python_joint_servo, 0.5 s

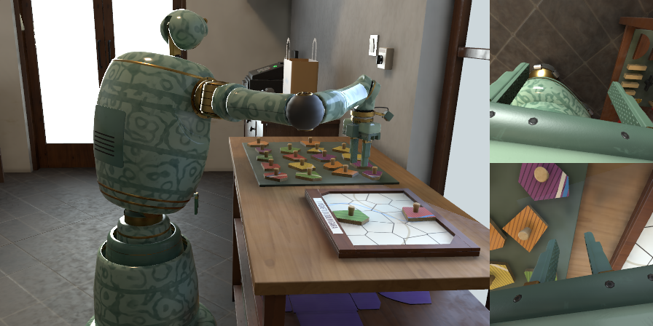R joints 96 96 -74 104 131 -117 64, 411 -544 875, 0 -1 -100, -28 -96 1, 36. L joints 0 -1 3 104 34 -107 71, 348 255 491, -1 0 -100, 65 -76 0, 110. Torso joints 172. Base. Camera -758 -1239 1243, 68 68 -28, 71 -70 2
right.servo_j([1.675, 1.669, -1.283, 1.813, 2.285, -2.042, 1.118])
right.gripper.move(0.036)
left.servo_j([0.007, -0.014, 0.056, 1.819, 0.598, -1.864, 1.236])
left.gripper.move(0.110)
torso.move(0.172)
base.move(0.000, 0.000, 0.000)

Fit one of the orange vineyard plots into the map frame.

right.servo_j([1.639, 1.528, -1.258, 1.888, 2.265, -2.030, 1.333])
